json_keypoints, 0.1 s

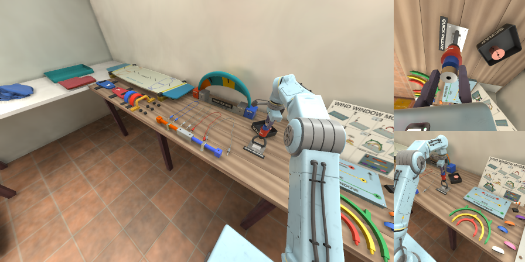R 660 261 1016, -1 0 -100, 90 44 -1, 38. Base. Camera 6 234 1459, 58 44 -69, 60 -80 0
{"arm": {"points": [661.5, 260.8, 1136.1, 634.3, 248.1, 1016.4, 686.1, 273.7, 1015.9]}, "base": [0.0, 0.0, 0.000]}

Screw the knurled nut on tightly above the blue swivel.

{"arm": {"points": [655.2, 267.8, 1136.2, 637.4, 244.9, 1016.2, 672.0, 291.2, 1016.1]}}
